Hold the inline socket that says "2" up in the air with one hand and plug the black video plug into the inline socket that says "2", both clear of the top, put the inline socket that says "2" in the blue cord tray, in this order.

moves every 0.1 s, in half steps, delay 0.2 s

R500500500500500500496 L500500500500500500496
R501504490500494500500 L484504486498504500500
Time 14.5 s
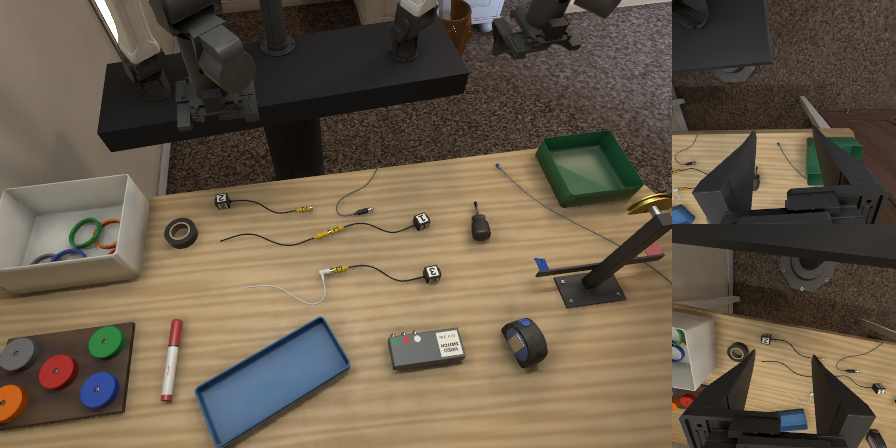C559 R444637390502600499598499520075 L583638432502600501598498520075

R504512474498484500496 L459510464496512499496
R503520462498472500500 L430522441498524502500
R502526456498464500496 L409534428500536502496
R503526454496458501500 L403538419500546502500
R505526454496454501496 L403536415500554502496
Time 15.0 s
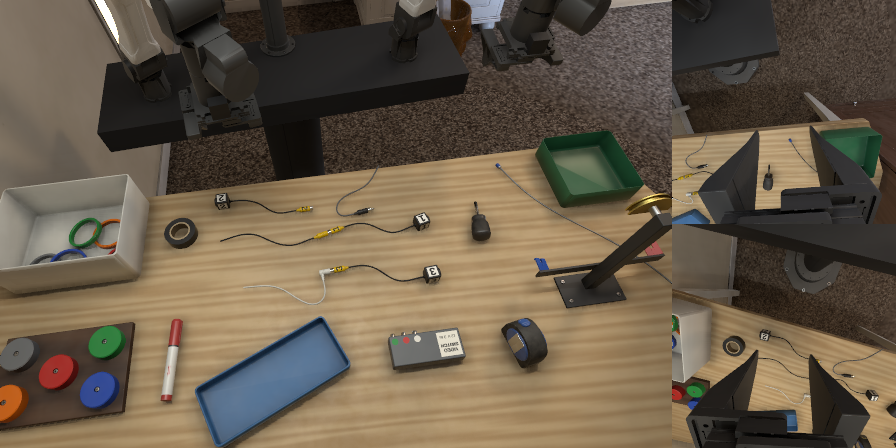C559 R444639387501600499595499530067 L576640425501600501599498512067

R503526454498450502500 L407536416502560502500
R500528456498448502496 L407534418500566502496
R500528458498446502500 L410528412498568502500
R502526458498446502496 L408522410497570504496
R502526458498448502500 L406524408497568504500
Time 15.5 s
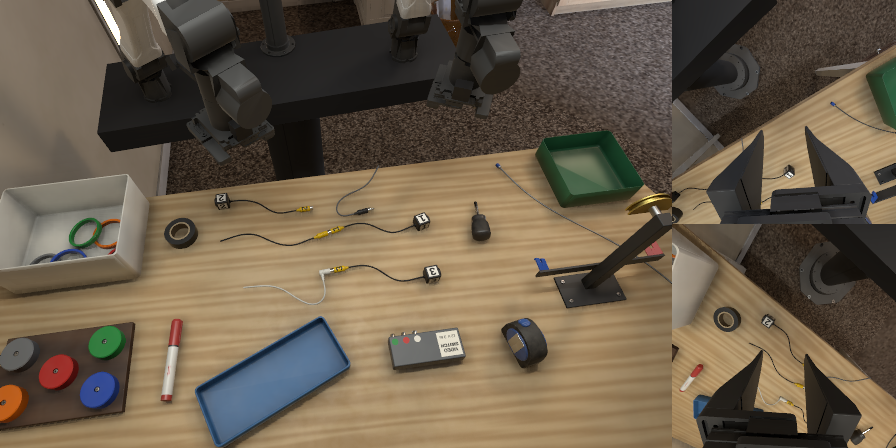C559 R444645378501600499573500568055 L551649404501600500592499461055

R502526458498448502496 L402530407498568502496
R502526458498446502500 L402534411502566502500
R501526454496446499496 L405534420504560503496
R501526454496448499500 L408534424504552503500
R500528456498450502496 L406538424504546501496
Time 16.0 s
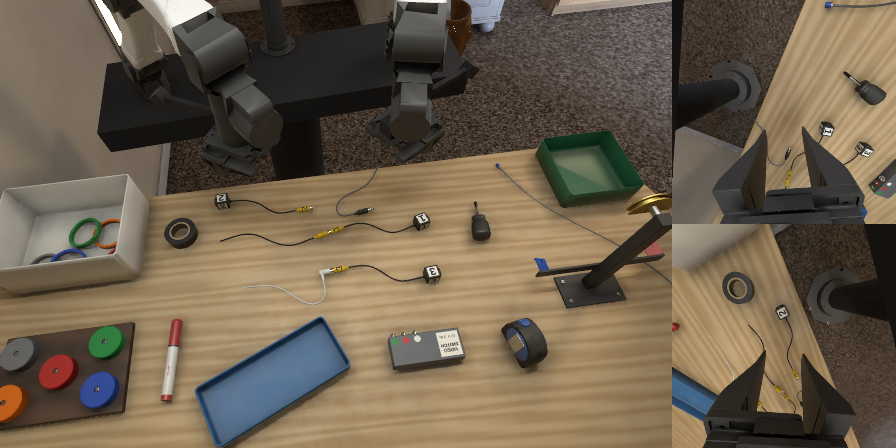C559 R444651370500600500535500594043 L529655383500600499557499418043

R500532458499452504500 L405548428504532501500
R500532456498458502496 L410562438506516501496
R502526458498466502500 L433572462506504501500
R502522460498472502500 L460574480
R501518468498480500500 L482558497
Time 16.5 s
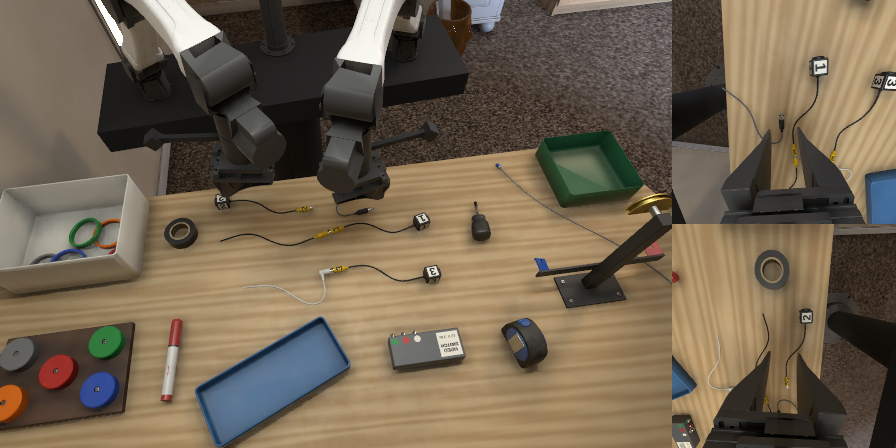C559 R444657362500600499496501600035 L508666364499600499534499406035

R499512478
L493518503
hold
hold
L493516505504500501497
L487518508500508500497
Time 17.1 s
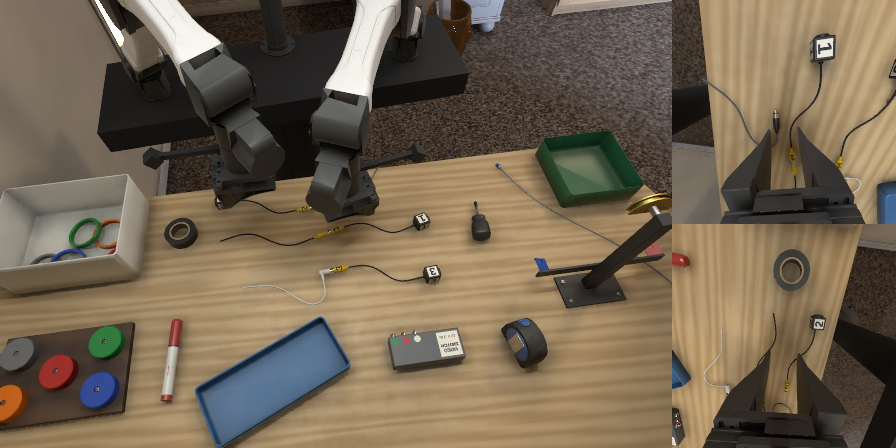C559 R444658358500600499486501599035 L506673362500600500534500406035

L482526512498514502500
L485548518500516500500
L492556515502512498497
L493542505
L494530499
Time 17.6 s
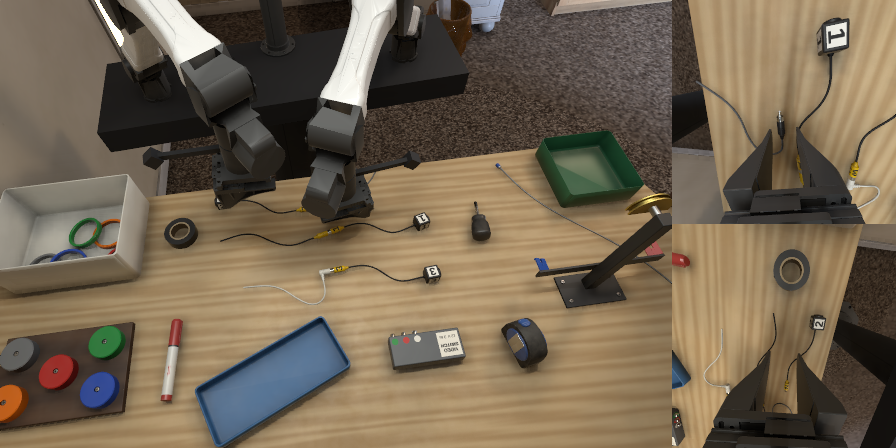C559 R444658358500600499486501599035 L504679364500600501529501404032

L494528499
L496528499500502502471
hold
L495528507
hold
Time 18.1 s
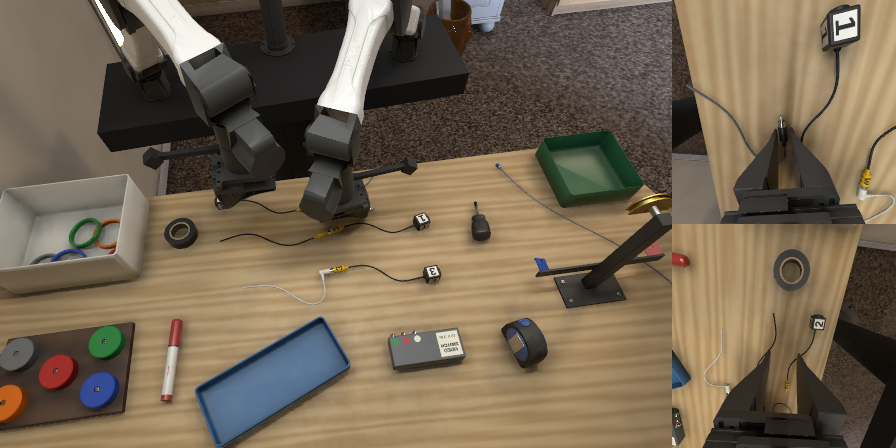C559 R444658358500600499486501599035 L504684365502600500526500403010

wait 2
L496482499499494506500
L497442493495482509500
L492424485491458521500
L492424471486434530500
L496430471487422534500
R507508493 L497440481493418535500
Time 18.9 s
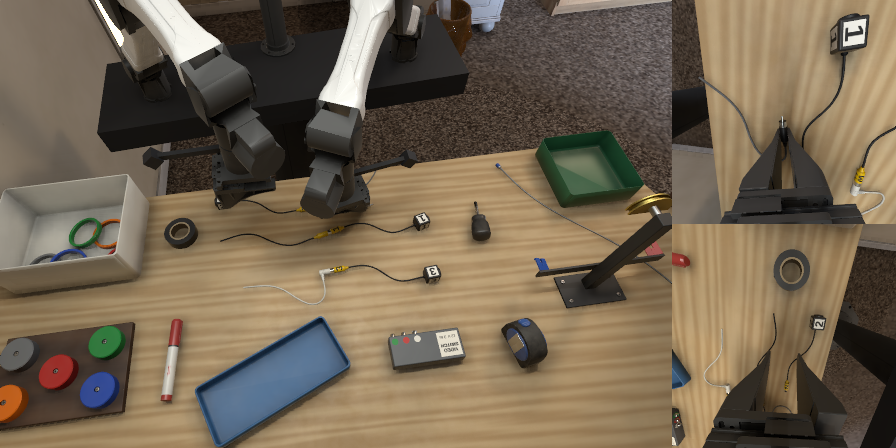C559 R444658358500600499486501599035 L504679366497600501538502407010

R530510504500500502500 L496450483497418536500
R556514516502502502500 L496458487501420538500
R591516529 L498464488504422539500
R612520538504500501500 L500468488508422542500
R612534538 L503466482510424542500
